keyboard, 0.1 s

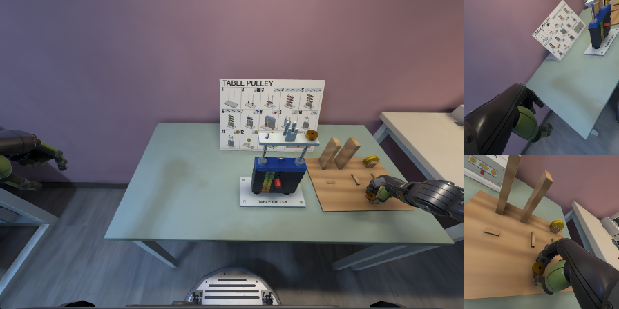R 498 561 295, -1 100 1, 39 -1 92, 20, tips 15 29 124, 24 65 125, 6 63 125, -10 40 59, -21 39 54. L -396 308 213, 1 100 0, -43 1 -90, 23, tips 15 -20 125, 15 -74 125, 6 -43 74, -10 -40 66, -21 -39 60. Base. Head 0 49. Camera 585, 0 75 66, 100 0 0

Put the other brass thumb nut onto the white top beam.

R> a3 r12 w1 q1 x15 L> x1
